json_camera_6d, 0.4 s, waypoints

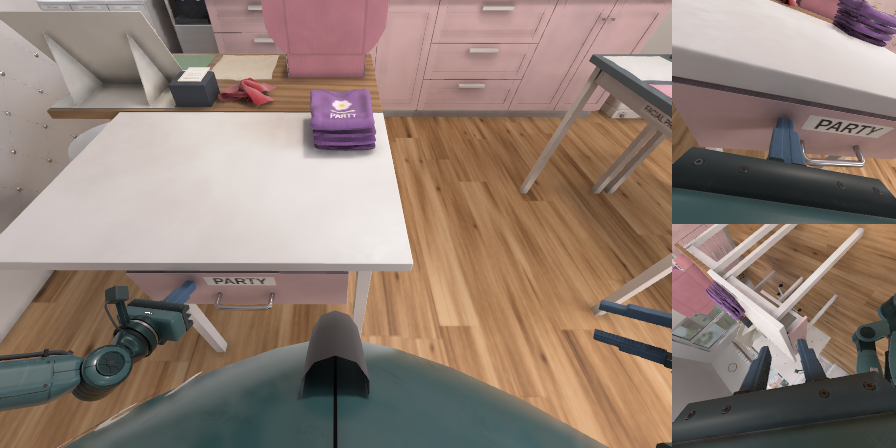R 404 146 437, -70 -14 69, -1 98 19, 37. L -312 135 620, 16 -41 90, 99 7 -14, 0. Base. Head 0 49. Camera 1290, 0 -66 -75
{"right": {"position": [0.404, 0.146, 0.437], "rotation": [0.709, -0.131, 0.692, -0.008, 0.981, 0.195], "gripper": 0.037}, "left": {"position": [-0.312, 0.135, 0.620], "rotation": [0.002, -0.911, -0.413, 0.987, 0.068, -0.144], "gripper": 0.000}, "base": [0.000, 0.000, 0.000], "head": [-0.002, 0.852]}

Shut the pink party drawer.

{"right": {"position": [0.404, 0.146, 0.437], "rotation": [0.709, -0.131, 0.693, -0.009, 0.981, 0.195], "gripper": 0.037}, "left": {"position": [-0.312, 0.123, 0.629], "rotation": [0.003, -0.908, -0.418, 0.987, 0.069, -0.144], "gripper": 0.000}, "base": [0.000, 0.000, 0.000], "head": [-0.001, 0.852]}
